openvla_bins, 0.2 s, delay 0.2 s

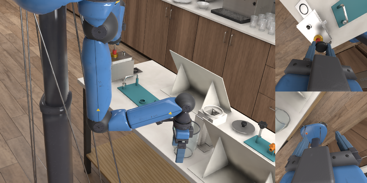R 158 235 1383, -6 87 49, 2 50 -87, 94. L -124 -315 2182, -6 87 49, -15 47 -87, 37. Base. Camera 1067, 6 -87 -49

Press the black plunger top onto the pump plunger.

128 128 128 128 128 128 255 127 127 128 127 127 127 0 128 128 128
